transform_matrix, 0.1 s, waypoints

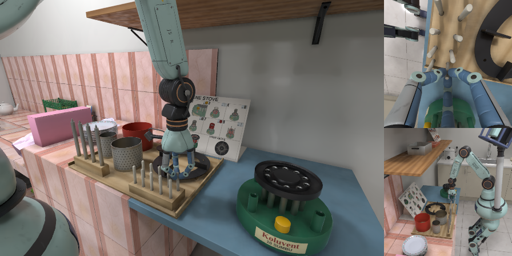R 351 -100 97, 1 1 -100, 96 -29 0, 4, tips 0 -11 146, 8 4 146, -9 5 146. Base. Camera -50 -365 406, 83 45 -32, 48 -88 1
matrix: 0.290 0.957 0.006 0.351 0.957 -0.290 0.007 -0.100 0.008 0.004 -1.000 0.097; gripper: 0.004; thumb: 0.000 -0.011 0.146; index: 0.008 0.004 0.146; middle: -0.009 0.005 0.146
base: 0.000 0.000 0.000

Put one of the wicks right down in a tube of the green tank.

matrix: 0.282 0.959 0.009 0.352 0.959 -0.282 0.007 -0.100 0.009 0.007 -1.000 0.097; gripper: 0.000; thumb: 0.000 -0.004 0.142; index: -0.002 -0.001 0.140; middle: -0.001 0.000 0.141
base: 0.000 0.000 0.001
